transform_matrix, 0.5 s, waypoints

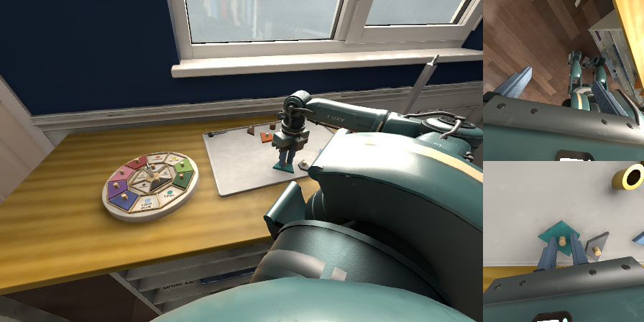R 263 -552 28, 0 0 -100, -38 -92 0, 24. L 277 312 423, 0 0 -100, 0 -100 0, 110. Base. Head -52 40. Camera 82 -67 447, 47 -60 -64, -79 -61 0
right matrix: 0.924 -0.383 0.002 0.263 -0.383 -0.924 -0.001 -0.552 0.002 0.000 -1.000 0.028; gripper: 0.024
left matrix: 1.000 0.000 0.000 0.277 0.000 -1.000 0.000 0.312 0.000 0.000 -1.000 0.423; gripper: 0.110
base: 0.000 0.000 0.000
head: -0.909 0.699

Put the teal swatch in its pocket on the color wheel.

right matrix: 0.927 -0.375 0.002 0.263 -0.375 -0.927 0.002 -0.551 0.001 -0.003 -1.000 0.028; gripper: 0.002
left matrix: 1.000 0.000 0.001 0.276 0.000 -1.000 0.000 0.312 0.001 0.000 -1.000 0.423
head: -0.899 0.695
